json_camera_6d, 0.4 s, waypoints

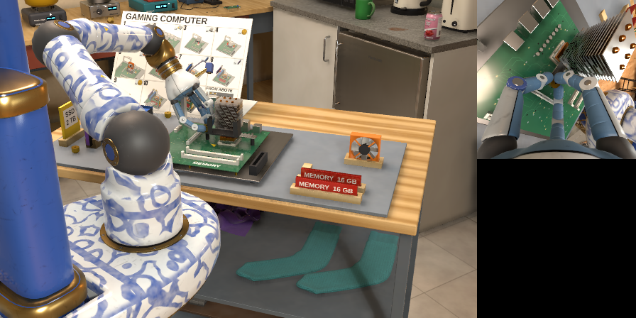R -80 -88 1514, 56 83 6, -15 17 -97, 10, tips 0 -15 145, 8 0 143, -12 11 145. Base. Camera 638, -2 -90 -43
{"arm": {"position": [-0.080, -0.088, 1.514], "rotation": [0.817, -0.533, -0.219, -0.152, 0.167, -0.974], "gripper": 0.010, "thumb": [0.000, -0.015, 0.145], "index": [0.008, 0.000, 0.143], "middle": [-0.012, 0.011, 0.145]}, "base": [0.000, 0.000, 0.000]}

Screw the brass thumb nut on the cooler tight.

{"arm": {"position": [-0.079, -0.085, 1.515], "rotation": [0.806, -0.452, -0.383, -0.354, 0.151, -0.923], "gripper": 0.000, "thumb": [0.000, -0.001, 0.139], "index": [-0.009, 0.004, 0.137], "middle": [0.000, -0.009, 0.133]}, "base": [0.000, 0.000, 0.000]}
